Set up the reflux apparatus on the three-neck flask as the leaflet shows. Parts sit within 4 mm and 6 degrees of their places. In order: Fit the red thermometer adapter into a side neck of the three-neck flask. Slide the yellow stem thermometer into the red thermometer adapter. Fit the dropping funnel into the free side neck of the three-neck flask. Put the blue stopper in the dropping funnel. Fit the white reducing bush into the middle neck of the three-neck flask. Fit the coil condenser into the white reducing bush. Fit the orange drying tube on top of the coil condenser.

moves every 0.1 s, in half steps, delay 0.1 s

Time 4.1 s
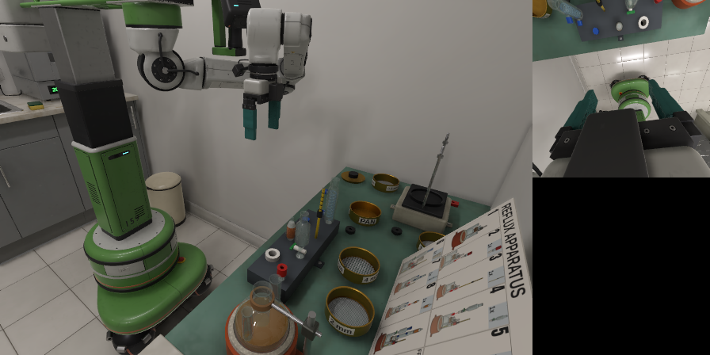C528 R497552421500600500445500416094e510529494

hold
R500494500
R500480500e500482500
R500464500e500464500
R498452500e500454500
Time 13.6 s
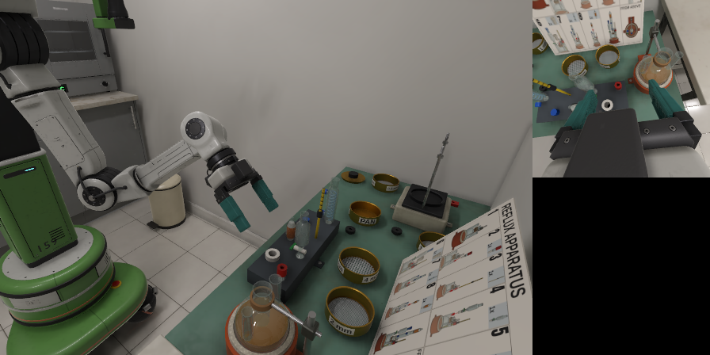C528 R496585374557567454442493419094e392589410

R492534518510500500500e480506502
R493524514506500499500e484504503
R495512507504500499500
hold
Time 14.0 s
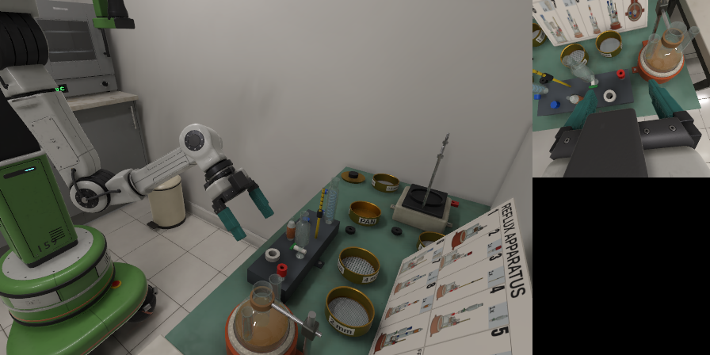C528 R495593377557570458442499419094e387590410

hold
hold
R505508497500500500460
R514520491500500500460
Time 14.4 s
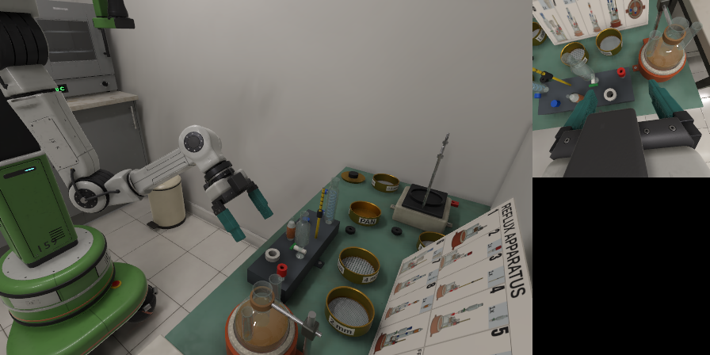C528 R494594378557571459442500419094e386590410

R526538480500502500460
R537550472
R544558468
R544560468500498500460
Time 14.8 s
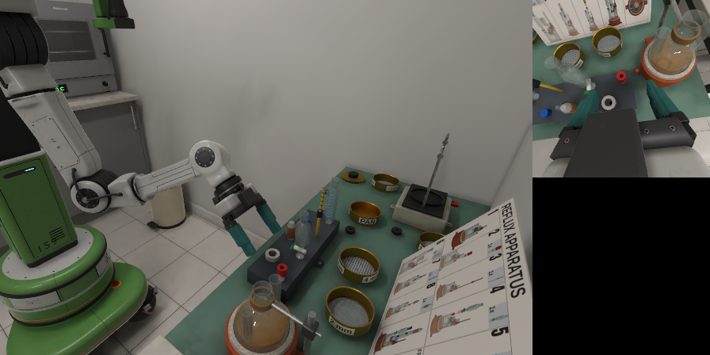C528 R501603374557571458441500419082e389590409

R539552471500498500466
R530540475
R523530481
R518524486500500498460
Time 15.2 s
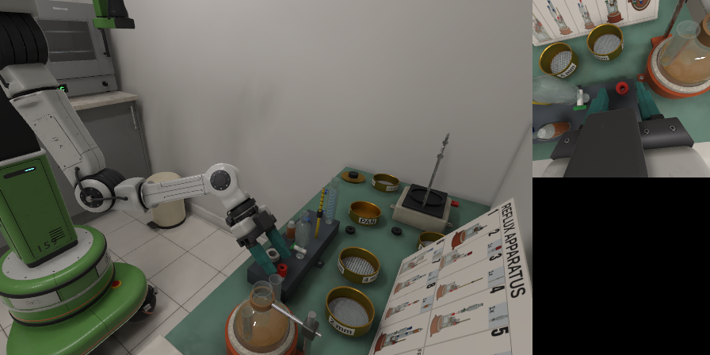C528 R508613369557571459441500419051e394587406

R512514491500500500460
R507506494500500500465
hold
hold
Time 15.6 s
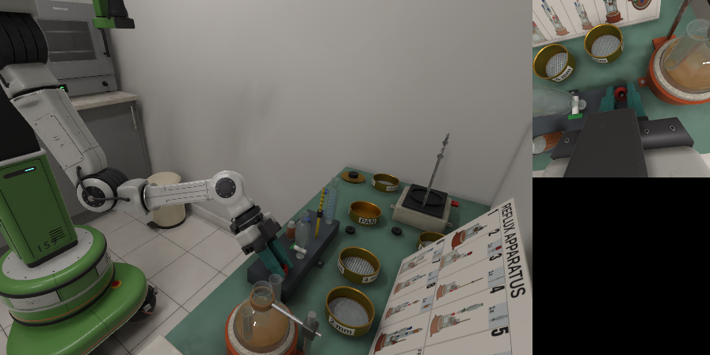C528 R511616366557571458441500419022e396586405

hold
R500490502
R500476502
R500456500
R500442500
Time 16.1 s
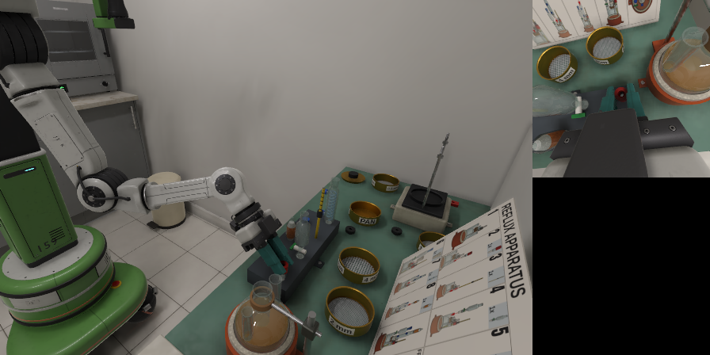C528 R511613366557571459441500419022e396586405

R499422496500502500500
R496408493
R492400483
R486402470
